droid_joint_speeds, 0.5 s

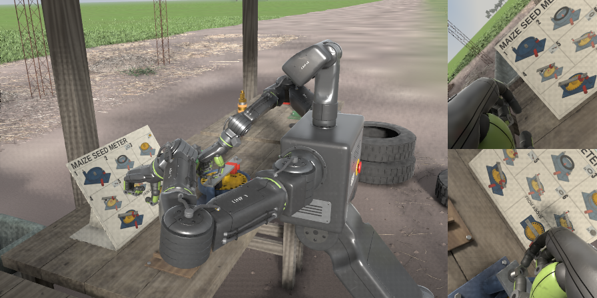R joints 110 49 -116 128 58 -51 65, 433 -115 112, 3 2 -100, 89 46 3, 6, tips 17 32 107, 18 60 108, 7 45 63, -10 43 56, -22 42 51. L joints 92 74 -81 135 53 -71 61, 454 251 201, 26 1 -96, -96 9 -26, 15, tips 17 -26 106, 17 -69 108, 6 -43 74, -10 -40 66, -22 -39 60. Torso joints 378. Base. Camera -180 1049 714, 40 -85 -35, -91 -42 -2

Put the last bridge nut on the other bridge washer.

[-0.02, 0.00, 0.00, 0.00, -0.03, 0.00, 0.01, 1.00, 0.000, 0.000, 0.000, 0.000, 0.000, 0.000, 0.000, 0.000, 0.000, 0.000, 0.000, 0.000, 0.000, 0.000, 0.000, 0.00, 0.00, 0.00, 0.00, 0.00, 0.00, 0.00, 0.84, 0.000, 0.000, 0.000, 0.000, 0.000, 0.000, 0.000, 0.000, 0.000, 0.000, 0.000, 0.000, 0.000, 0.000, 0.000, 0.000, 0.000, 0.000, 0.000]
